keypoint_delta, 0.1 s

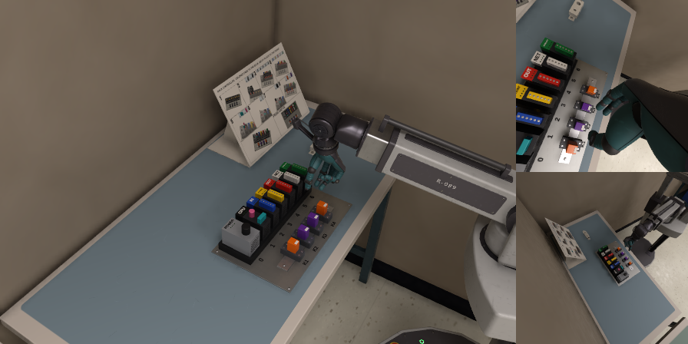R 170 934 1040, -35 89 -28, 68 45 58, 37, tips 15 21 122, 24 74 123, 6 74 123, -8 31 78, -18 33 70. Base. Camera 1142, 1 65 76, 100 -1 0

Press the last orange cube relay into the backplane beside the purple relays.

R500497500500499500494496493r500500500l500500500
